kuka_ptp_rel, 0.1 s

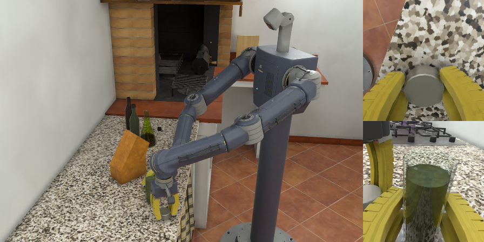R joints 66 -10 -98 44 -26 -22 -62, 803 281 58, 75 63 -21, 64 -77 0, 42. L joints 81 27 -98 35 -111 91 75, 779 395 18, 0 -1 -100, 100 6 0, 41. Camera 1109 1441 932, -32 -85 -42, -93 36 0

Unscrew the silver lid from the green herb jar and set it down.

R: PTP_REL {A1 -0.01, A2 -0.03, A3 0.00, A4 -0.06, A5 -0.03, A6 0.03, A7 0.00}
R: GRIP(33.6)
L: PTP_REL {A1 -0.09, A2 0.03, A3 0.03, A4 0.03, A5 0.02, A6 -0.10, A7 0.04}
L: GRIP(32.0)
